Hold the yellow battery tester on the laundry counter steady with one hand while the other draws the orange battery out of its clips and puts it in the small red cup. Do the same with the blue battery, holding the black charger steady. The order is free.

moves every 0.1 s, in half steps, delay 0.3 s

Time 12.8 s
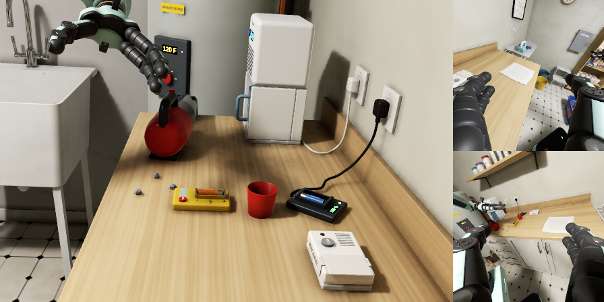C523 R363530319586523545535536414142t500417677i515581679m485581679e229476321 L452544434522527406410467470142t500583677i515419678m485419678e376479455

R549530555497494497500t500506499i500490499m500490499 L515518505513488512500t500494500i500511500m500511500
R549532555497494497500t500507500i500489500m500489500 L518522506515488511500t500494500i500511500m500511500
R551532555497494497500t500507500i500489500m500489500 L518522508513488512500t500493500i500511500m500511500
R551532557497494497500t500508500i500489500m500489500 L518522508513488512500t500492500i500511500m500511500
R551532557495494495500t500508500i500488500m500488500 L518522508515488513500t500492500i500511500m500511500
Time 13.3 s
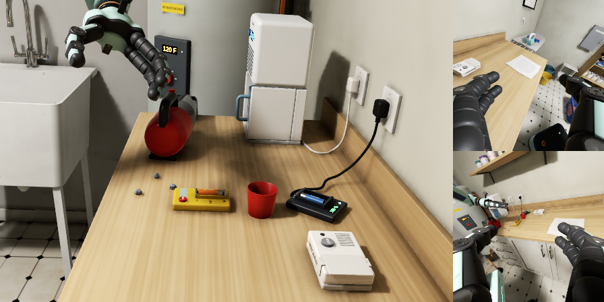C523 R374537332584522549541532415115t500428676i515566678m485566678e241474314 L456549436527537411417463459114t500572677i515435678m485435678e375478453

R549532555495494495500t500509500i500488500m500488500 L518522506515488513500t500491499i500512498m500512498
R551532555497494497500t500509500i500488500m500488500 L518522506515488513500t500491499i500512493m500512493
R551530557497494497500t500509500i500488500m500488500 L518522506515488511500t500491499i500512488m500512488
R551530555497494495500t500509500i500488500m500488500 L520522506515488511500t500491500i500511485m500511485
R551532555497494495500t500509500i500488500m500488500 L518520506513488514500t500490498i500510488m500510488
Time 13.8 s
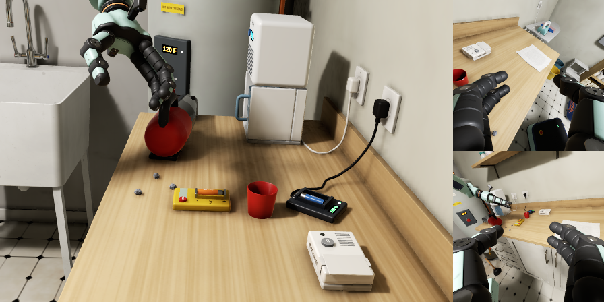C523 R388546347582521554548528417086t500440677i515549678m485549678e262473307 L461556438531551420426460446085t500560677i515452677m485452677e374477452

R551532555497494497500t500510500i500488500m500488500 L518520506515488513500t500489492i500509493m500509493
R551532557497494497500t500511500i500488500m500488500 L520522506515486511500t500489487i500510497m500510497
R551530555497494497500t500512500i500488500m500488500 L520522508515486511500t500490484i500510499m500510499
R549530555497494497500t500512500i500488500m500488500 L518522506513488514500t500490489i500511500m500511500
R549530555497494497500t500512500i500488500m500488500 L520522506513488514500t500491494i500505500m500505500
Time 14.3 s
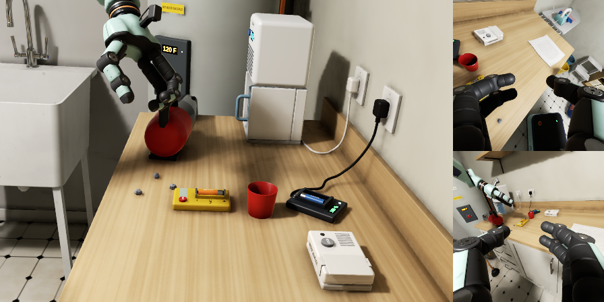C523 R402555362579520558554524419055t500454677i515531678m485531678e286475305 L466562440532565431438460433052t500544672i515469660m485469660e373477451

R551532555497494497500t500511500i500495500m500495500 L518524508515488511500t500492499i500505500m500505500
R551532555495494497500t500511500i500495500m500495500 L518522508515488511500t500494500i500504500m500504500
R549532557495494495500t500511500 L520522506515488513500t500495501
R551532555497494495500t500505500i500499500m500499500 L520524506515488513500t500494500
R551532555497494497500t500508497i500492497m500492497 L520524506515488511500t500494500
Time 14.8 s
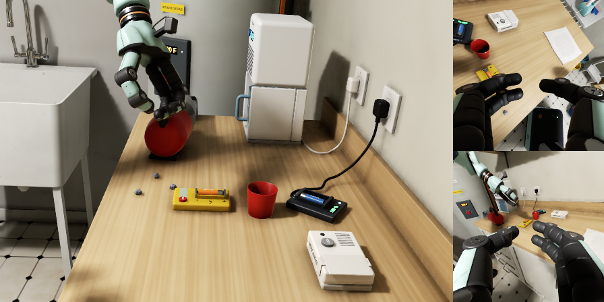C523 R416563378576520562559519422023t500472677i515517678m485517678e308482309 L471569442532576444451462421027t500530658i515480660m485480660e375478451

R551530555497494497500t500501500i500499500m500499500 L520522506515488511500t500494500
R549530555497494497500t500504500 L520524506515488513500t500495500
R549532555497494497500t500507498i500496499m500496499 L522526506513488514500t500499499i500502499m500502499
R551532555495494497500t500500501i500502501m500502501e553542529 L522524508513488512500t500496497i500504498m500504498
R551532555495494497500t500501501 L520524508515488511500t500500499i500501500m500501500
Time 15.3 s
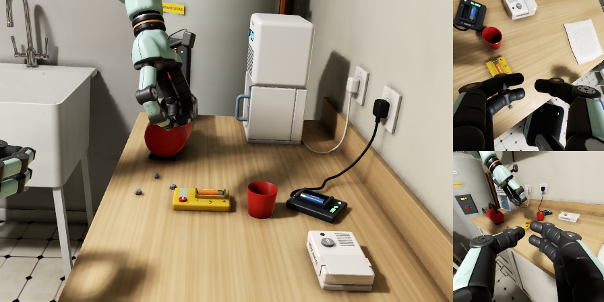C523 R429572393572519566565514425008t500481676i515512677m485512677e326491318 L477575445527586458464468412016t500521659i515483660m485483660e379479451

R551530555497494497500i500504501m500504501 L522524506515488513500t500499501i500499501m500499501
R551530555497494497500i500502500m500502500 L522526506515488513500
R551532555497494497500 L522528508515488513500
R549532555497494495500 L522526508513488512500i500499500m500499500
R551530555497494495500 L522528508513488512500
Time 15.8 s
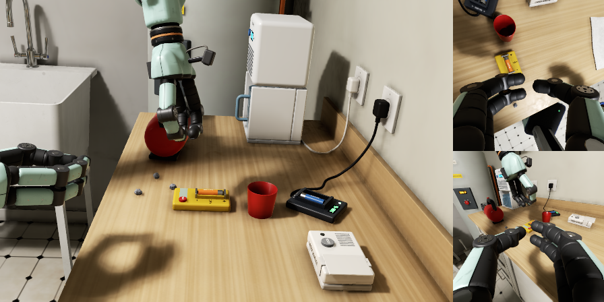C523 R443580408569519570570510429008t500484677i515514678m485514678e341502326 L482582447520594472478476405012t500519658i515484660m485484660e386483453

R551530555497494497500 L522528510515488513500
R551530555497496497500 L524530507515488513500
R551532555495496497500e534564536 L524528505515488511500
R551530555497494497500e532570534 L522528508512488510500
R550528553497494497500e529570541 L522526508510490510500
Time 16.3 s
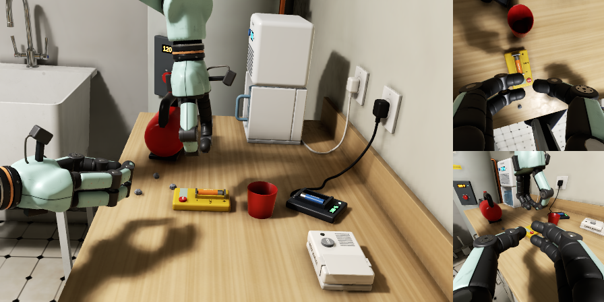C523 R457589424565519574574505433008t500484677i515515678m485515678e352517336 L488590449511598486491487401013t500519659i515483660m485483660e397489452

R551528555497496497500 L518522506510492508500e532528497
R551526555498498498500 L513516503508494507500
R545524548498498498500 L509512504505496505500
R540518543 L509510502505498503500
R531514532 L507508503505498503500
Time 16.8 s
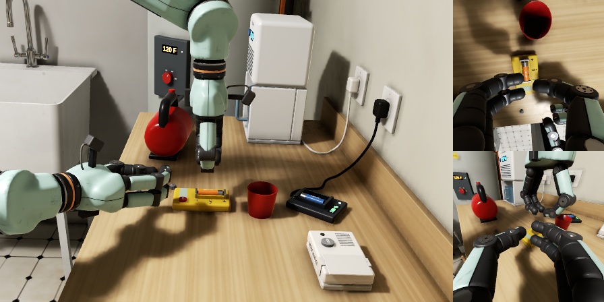C523 R470598439561519576578501437008t500484677i515515678m485515678e360536348 L494597452503600497501497400013t500519659i515483660m485483660e407497450

R522508526 L504506501
R516504517
R510504510
R507500503
R502500502
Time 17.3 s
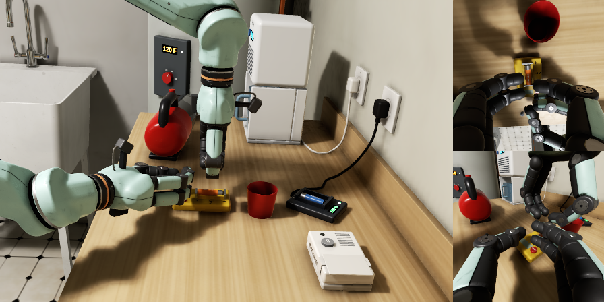C523 R479602449561520577579500438008t500484677i515515678m485515678e363552360 L496600452500600500503500400013t500519659i515483660m485483660e412501449

hold
hold
hold
R503506503
R508516507
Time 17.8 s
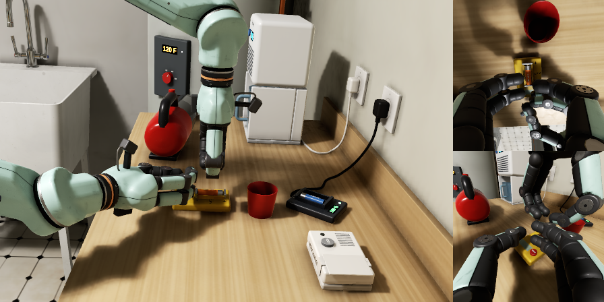C523 R480602450561520577578500438008t500484677i515515678m485515678e363555362 L496599452500600500503500400013t500519659i515483660m485483660e412501449

R506520509
R503518505
R500516502
R500516500
R502514498
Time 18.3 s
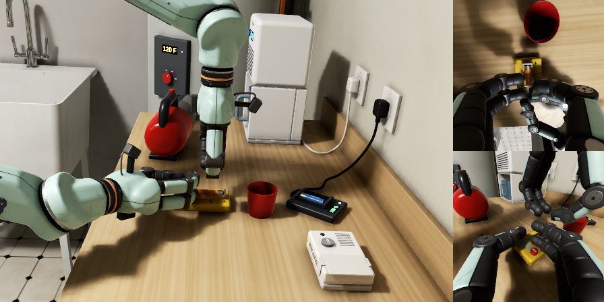C523 R481606451561520577578500438008t500484677i515515678m485515678e363560364 L496600452500600500503500400013t500519659i515483660m485483660e411501449

R500518498
hold
Rm500501501
hold
Rm500502501
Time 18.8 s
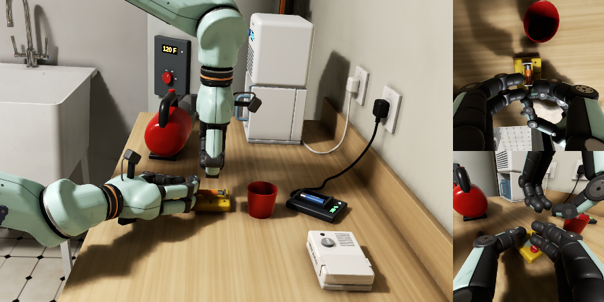C523 R481607451561519577578500438007t500484677i515515678m485514677e363563365 L495599452500600500503500400013t500519659i515483660m485483660e411501449

R498518500
R498520500
R498524500m500503501
R498528500498498502500
R498530500m500504502
hold
Rm500505502
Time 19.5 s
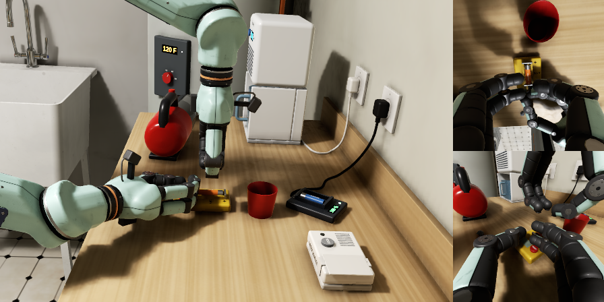C523 R482608451561518577578499438007t500484677i515515678m485513677e363564365 L495599452500600500503500400013t500519659i515483660m485483660e412501449

hold
Rm500506503
hold
L502512502
R498532500m500507503 L502524502500498500500
L503540503
Rm500508503 L503546505
L503542505
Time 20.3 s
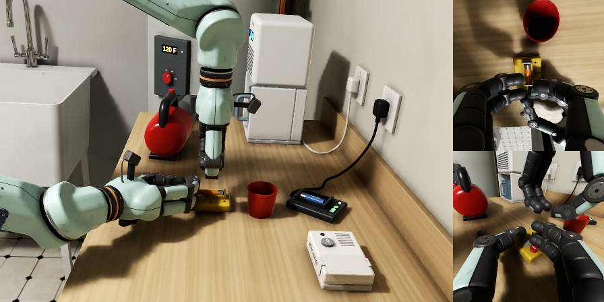C523 R482608451561517577579499438007t500484677i515515678m485513678e363565365 L495601452500600500503500400013t500519659i515483660m485483660e412501449

Rm500509503 L504530507
L503520512
Rm500510503 L501514516
L501506512
R498532500 L502506510
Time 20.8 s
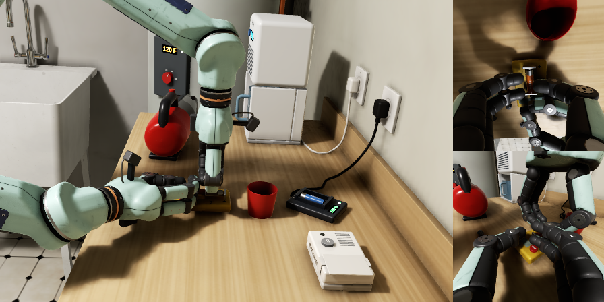C523 R482608451561517577579499438007t500484677i515515678m485513677e363565365 L495610454500600500504500400013t500519659i515483660m485483660e414504450

Lt500498500
Rm500510504 Lt500497500
Lt500496499
L501510512
Rm500510504 L501512516
L501512516t500495499
Rm500510503
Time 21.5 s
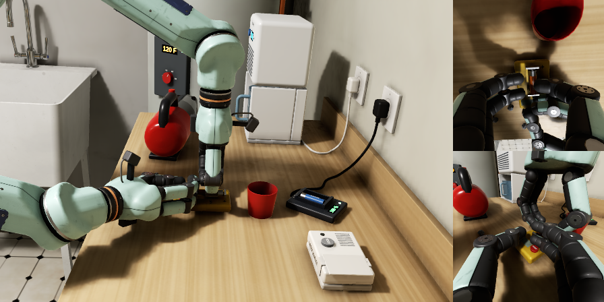C523 R481608451561517577579499438007t500484677i515515678m485514678e363565365 L495610455501600499504499400015t500521659i515483660m485483660e415505450

Rm500511503
L501512506t500498502
hold
L502506500t500500503
Rm500510504 L503500493
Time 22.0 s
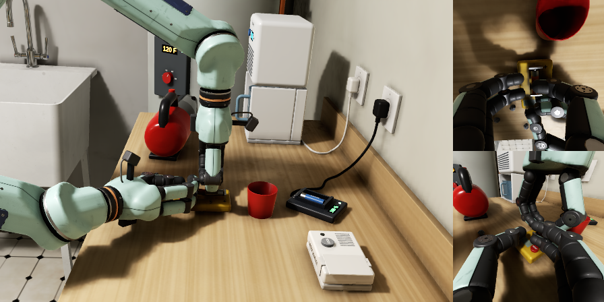C523 R481608451561517578579499438008t500484677i515515678m485514678e363565365 L495610456501600499504499400011t500517657i515483660m485483660e415505451

L503502485t500502503
L502504479t500503502
R498532500m500511504 L503510485t500504501
L503516493
L502512500t500501499
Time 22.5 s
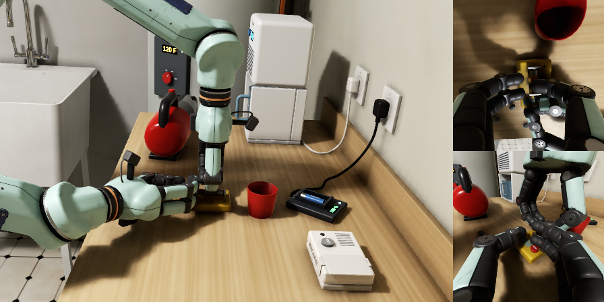C523 R481608451561517577579499438008t500484677i515515678m485514678e363565365 L495610455501600500504500400010t500515659i515483660m485483660e414505450

R500532500 L502506502
hold
hold
Lt500501500
Rm500512504
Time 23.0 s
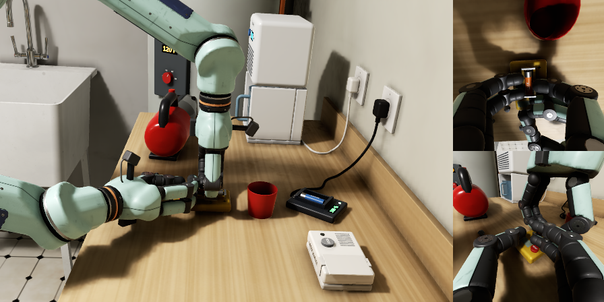C523 R481608451561517577579499438008t500484677i515515678m485514678e363565365 L495612453500600500504500400012t500518659i515483660m485483660e415505450

L504504501
L504506501
L504506501
L504506501
Lm500499501
hold
Lt500498501i500502501m500502501
Lt500495500i500504500m500504500
Li500505500m500505500
Rm500513505 Lt500496500i500505500m500505500
Lt500501500i500501500m500501500
Lt500495496i500504497m500504497
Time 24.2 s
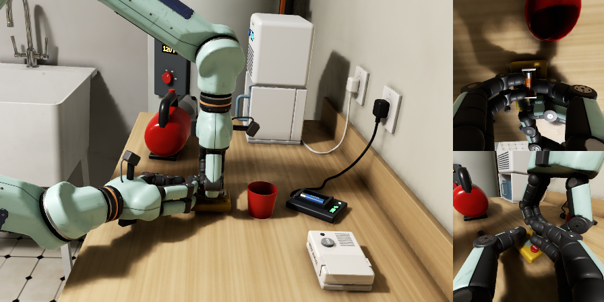C523 R481608451561517577579499438008t500484677i515515678m485514678e363565365 L496612453500600500504500400008t500516658i515486660m485486660e415505450

Lt500489493i500508495m500508495
Lt500486492i500511494m500510494
hold
Lt500486492i500512494m500512494
hold
Rm500513504
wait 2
L502504502
L502500502
Rm500514504 L502494502
L502490502
L502484500
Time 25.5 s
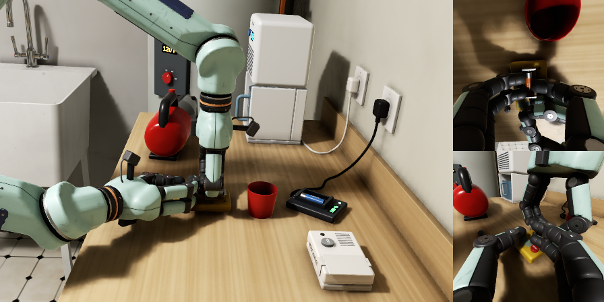C523 R481608451561517577579499438008t500484677i515515678m485514678e363565365 L496612453500600500504500400007t500516659i515487660m485487660e415505450

L502482500
L502492502t500493497i500506498m500506498
L504498501t500493497i500506498
Lm500506498
Lt500492497i500507498m500507498
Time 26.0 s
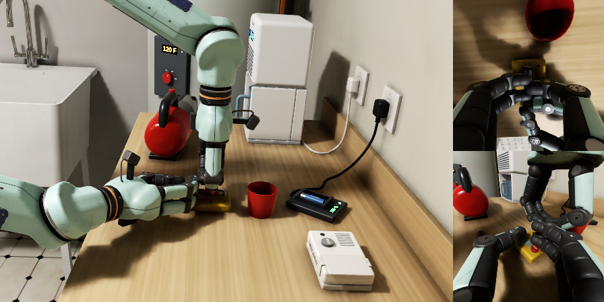C523 R481608451561517577579499438008t500484677i515515678m485515678e363565365 L495608453500600500504500400000t500506653i515495656m485495656e414504449

Rm500514505 Lt500492496i500507497
R502502502500500500500 Lm500507497
Lt500491495i500508496m500508496
Lt500492495m500507496
Rm500506501 Li500507496
Rm500504501 Lt500493495i500506496
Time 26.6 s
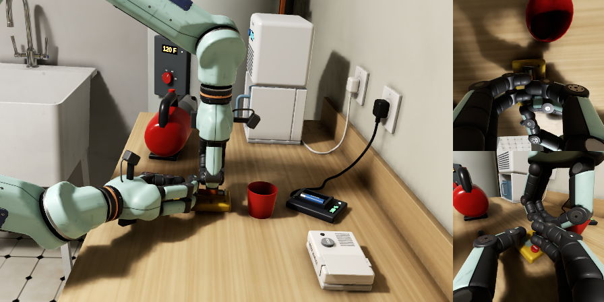C523 R481607451561517577579499438009t500484677i515515678m485516679e363564365 L496608453500600500504500400000t500505655i515496657m485496657e414504449

R502508498m500502500 Lt500495496i500505497m500505497
R502514498498500502500m500501500 Lt500501498i500499499m500499499
R500520498499500504500m500500499 Lt500510502i500490502m500490502
R500526498499502504500m500499499 Lt500515503i500485503m500485503
R500530498m500498499
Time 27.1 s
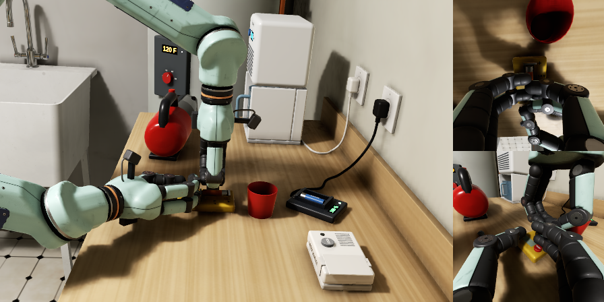C523 R482607451561517578579499438011t500484677i515515678m485521681e363564365 L496608453500600500504500400000t500505655i515496658m485496657e414504449

R498532498m500497499 Lt500507502m500493501
R496532499497500507500m500497499 L502504500i500498500
Rm500496499 L502510498
Rm500496499 L499518496t500499500
Rm500495499 L499522496i500501500m500501500
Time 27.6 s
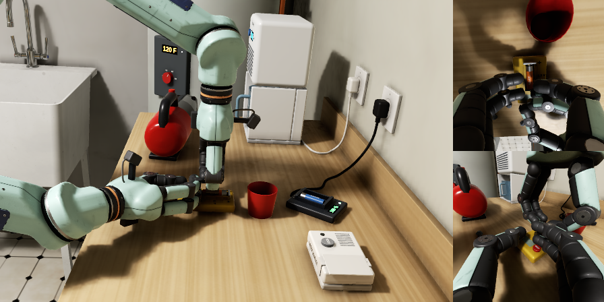C523 R482608451561517577578499438010t500484677i515515678m485519679e363566365 L496608453500600500504500400016t500520658i515482661m485482660e414504449

Rm500494498 L502520498
Rm500494498 Lt500499500i500501500
Rm500493498 Li500501500
Rm500492497 Lm500500502
L502508500m500500503
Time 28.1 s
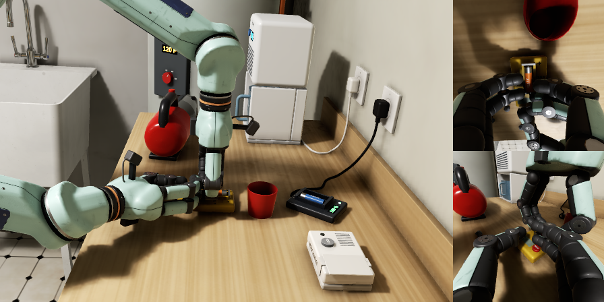C523 R482608451562517577578499438010t500484677i515515678m485518680e363566365 L496611453500600500504500400015t500519658i515482660m485483659e415505449

Rm500491497 Lt500498500i500502500m500500502
Rm500491496 L502506498t500495500i500505500m500503502
Rm500490496 L502504498i500505500m500503502
Rm500490496 Lt500496500i500505500
Rm500489496 Lt500502500i500505500m500503502
Lt500498498i500503498m500501500
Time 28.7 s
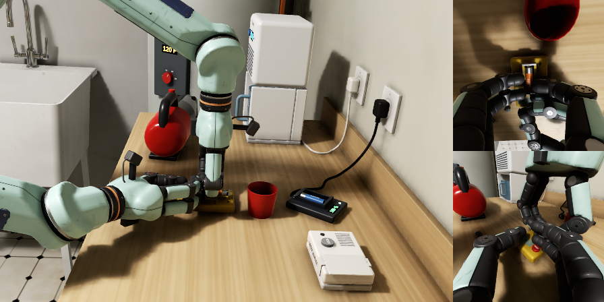C523 R482608451562517577578499438009t500484677i515515678m485517679e363566365 L496611453500600500504500400008t500516659i515485660m485485658e415505449

Rm500489495 Lt500497498
Rm500488495 Lt500495498i500502498
L502504498m500501500
Rm500488495 L502500498
Rm500487495 L502494500i500504498
Rm500487494 L500490500
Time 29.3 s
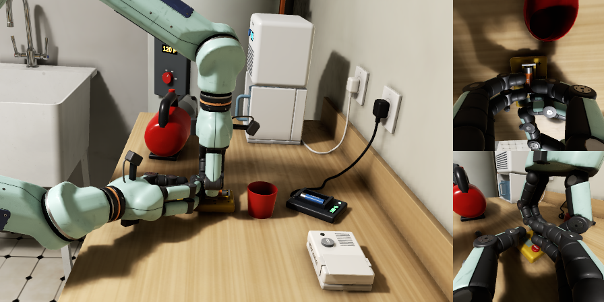C523 R483608451562517577578499438009t500484677i515515678m485517679e363566365 L496611453500600500504500400006t500516658i515487661m485487659e415505449

Rm500487494 L500488500m500501500
Rm500487494 L500488500t500499500i500502500m500502500
L502490500t500502501i500499501m500499501
Rm500486494 Lt500498501i500502501m500502501
Lt500497501i500503501m500504501
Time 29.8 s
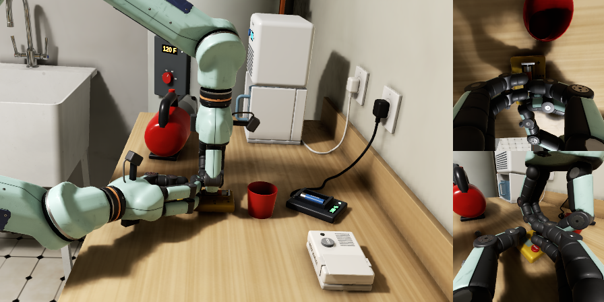C523 R483608451562517577578499437009t500484677i515515678m485516679e363566365 L496609453500600500504500400000t500512657i515490659m485488659e414504449

Lt500496501
R500500500500500500500 Lt500498499i500502499m500502499
Rm500485494 Lt500493496i500506497m500506497
Lt500488492i500510494m500509494
Rm500495498 Lt500488492i500511494m500510494
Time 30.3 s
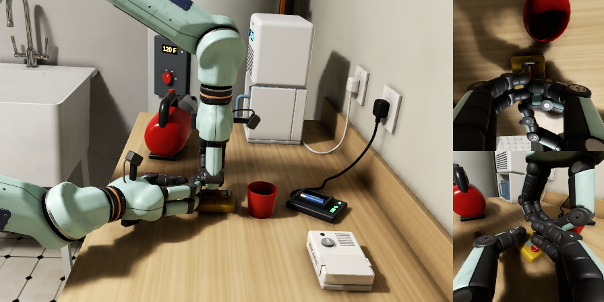C523 R483608451562517577578498438008t500484677i515515678m485515678e363566365 L496608452500600500504500400000t500509658i515493660m485492660e414503449

R498502500m500498499 Lt500490494i500509495m500508496
R500504502m500501500 L500500500t500493495i500507496m500506497
R498508500500500502500m500503501 L498496500t500500499i500499499m500499500
R498512500498500502500m500505502 L498492500t500510501i500490501m500491501
R500518500499500504500m500506503 L498488500t500514503i500486502m500487502
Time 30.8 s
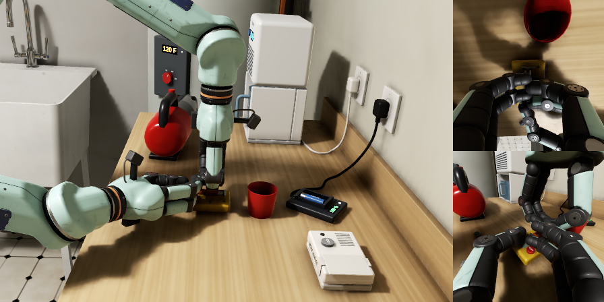C523 R483607451562517577578498438003t500484677i515514678m485505674e363566365 L496608453500600500504500400000t500505656i515496658m485495658e414503449

R500522500499498504500m500507503 L500486500
R500526500499498504500m500509504 L500490500i500493501
R500530500m500510504 L500494500
Rm500512505
Rm500514506 Lt500499500i500501500m500501500
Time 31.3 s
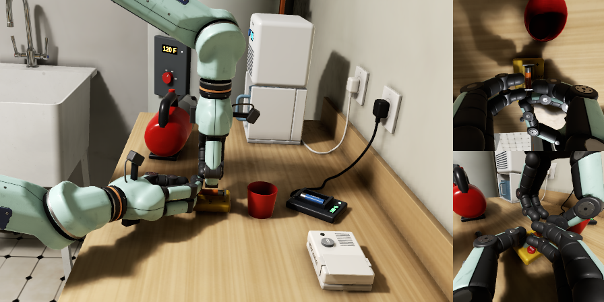C523 R483608451561518577579500438004t500484677i515514678m485506674e362567366 L495605453500600500504500400012t500518658i515483660m485484660e413502449

Rm500515506 L504504501m500501500
Rm500517506
Rm500518507
Rm500520507
Rm500521508 L502508502
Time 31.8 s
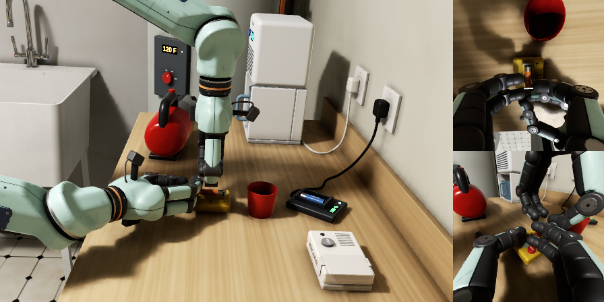C523 R483608451561518578579500438004t500484677i515514678m485507675e362568366 L495604453500600500504500400013t500519659i515483660m485483660e413502449

Rm500522508 L504518501500504500500
Rm500523508 L506526501500506500500
Rm500524508 L508528498
Rm500526508 L505526495500502502500
Rm500527508 L504518489
Rm500528508 L505512487500502500500
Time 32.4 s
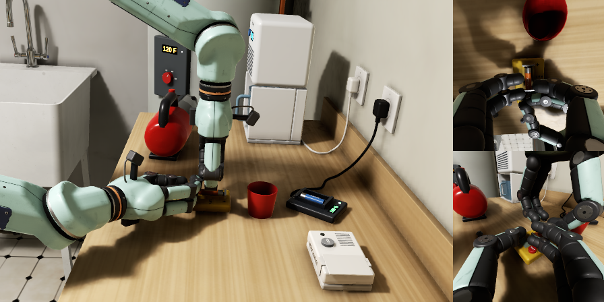C523 R482608451560518578579500439005t500484677i515514678m485508675e362568366 L495607453501600500502500400013t500518659i515483660m485483660e414503449

Rm500529509 L504506491
Rm500530509
Rm500531509
Rm500531508
Rm500532508
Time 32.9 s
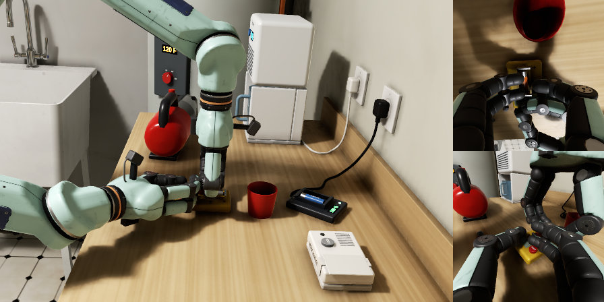C523 R482608451560518578579500439005t500484677i515514678m485510676e362568366 L496610451500600500500500400013t500518659i515483660m485483660e415504448

Rm500533508 L503510497
Rm500534508 L503510495i500499501
Rm500534508 Lm500499501
Rm500535508
Rm500536508 L502510500
hold
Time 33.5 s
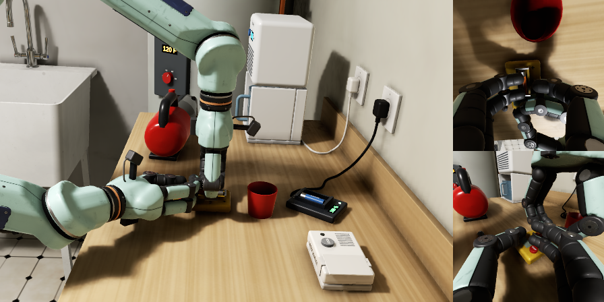C523 R482608452560518578579501439006t500484677i515514678m485511677e362567366 L496610450500600500500500400012t500518659i515483660m485484659e415504448

Rm500537509
Rm500538509 L504506507
L503502514m500498502
R507532496497502503500m500534506 L503502514
Rm500528504 Lm500499501
Rm500525503 L503506495m500501500
Rm500523503 L504510489m500501499
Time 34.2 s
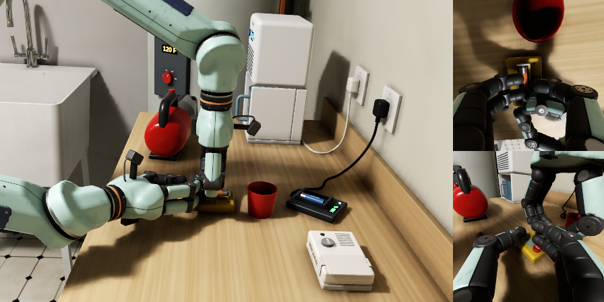C523 R482607452560517578579500439011t500484677i515514678m485521681e362568366 L496610451500600500500500400013t500518659i515483660m485483660e415504448

Rm500521502
Rm500519502 L503506493i500501499
Rm500517502
Rm500516503 Lm500502499
R503532493m500514503 L503508495
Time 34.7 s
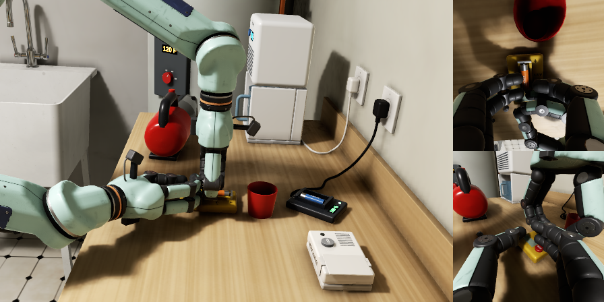C523 R482607452561517578579500439012t500484677i515514678m485523681e362568367 L496610451500600500500500400014t500518659i515482661m485482661e415505448

Rm500512502 L504514491i500502499m500503499
Rm500511502 L506518489m500503499
Rm500509502 Li500503500
Rm500507502 Lm500503500
R502532491m500506501 L505516487i500503501
Rm500504501
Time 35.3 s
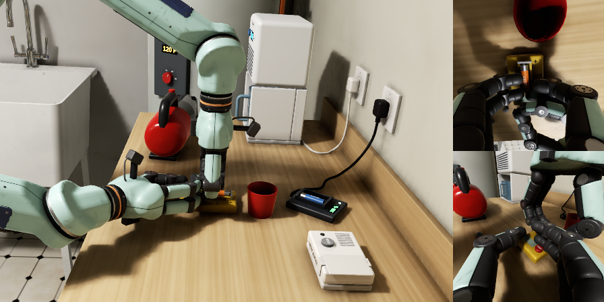C523 R482607452561517577579499438012t500484677i515514678m485523680e362568367 L496611451501600501500501400014t500518659i515482659m485482659e415505448

Rm500503501 Lm500504501
Rm500502501 L504514489
Rm500501500 L504510499i500504502
Rm500499500 L504506509
R499532496m500499499 L503504514
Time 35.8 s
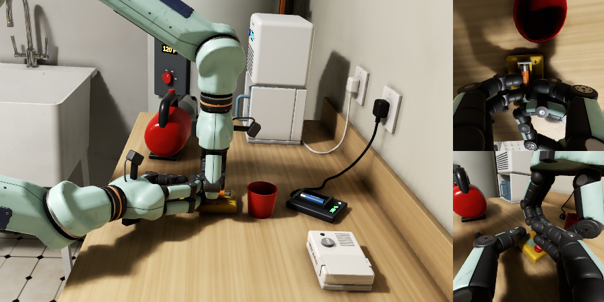C523 R483607452561517577579499438011t500484677i515514678m485521680e362569367 L496611451501600501501501400014t500518659i515482659m485482659e416505448

Rm500499499 L503506512
R499532494m500499499 L502510508i500499500
R497532495m500498499 L501514506i500498499m500498502
R497532497m500497499 L501512504m500496503
Rm500496498 L501510504i500498499m500494504
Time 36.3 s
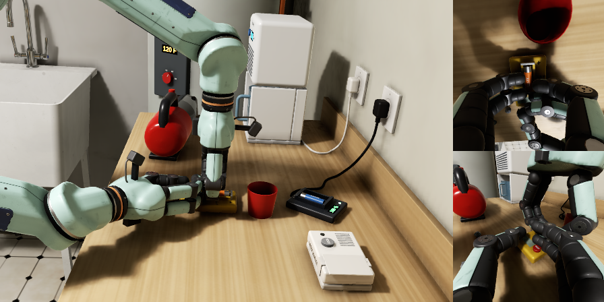C523 R483608452561517577579499438010t500484677i515514678m485519680e362569367 L497611452500600500500500400009t500518659i515486661m485487659e416505448

Rm500495498 Lm500493505
Li500499500m500491505
R495532497m500494497 Lt500499500i500502500m500497504
L500508502i500505500m500501503
Rm500493497 L501506504
R497532495m500492497 L502506500i500505500m500502502
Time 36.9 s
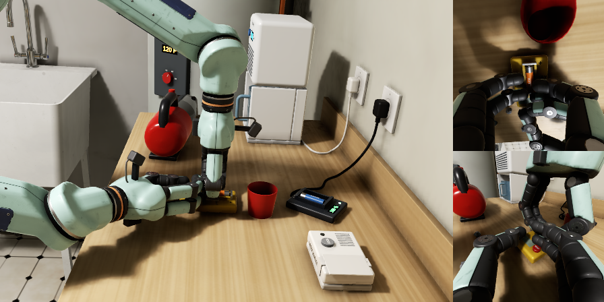C523 R483608451561517577579499438010t500484677i515514678m485518679e362570367 L496611453500600500500500400010t500518659i515483660m485489657e416506449

Rm500491496 Li500505500m500502502
R495532497m500491496 L500506500i500505500m500503502
Rm500490496 Lt500498499i500501500m500498502
Rm500490496 L500508500t500492496i500503498m500501500
Rm500489496 L500508500t500486492i500507495m500505497
